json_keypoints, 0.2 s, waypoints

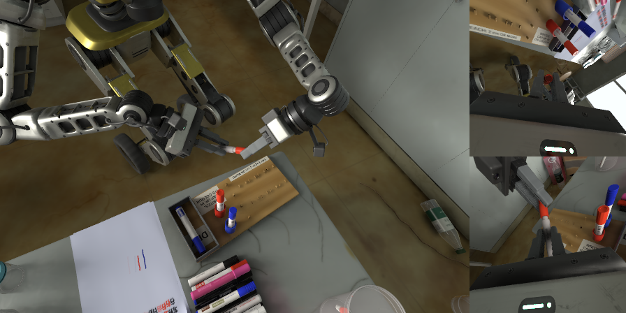R 406 -87 171, 69 53 -50, 47 -85 -25, 14. L 466 -58 186, -37 -59 -72, 14 -80 58, 16. Base. Camera 650 -323 670, -35 41 -85, 71 70 4
{"right": {"points": [323.4, -150.1, 230.6, 397.9, -72.2, 175.2, 414.1, -101.2, 166.8]}, "left": {"points": [510.7, 12.4, 272.8, 469.0, -72.6, 196.8, 463.8, -43.7, 175.9]}, "base": [0.0, 0.0, 0.000]}

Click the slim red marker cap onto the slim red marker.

{"right": {"points": [325.4, -150.0, 234.4, 401.8, -78.7, 174.4, 411.1, -95.7, 169.5]}, "left": {"points": [510.5, 12.3, 273.0, 467.6, -66.2, 192.4, 464.7, -50.1, 180.8]}, "base": [0.1, -0.1, 0.000]}
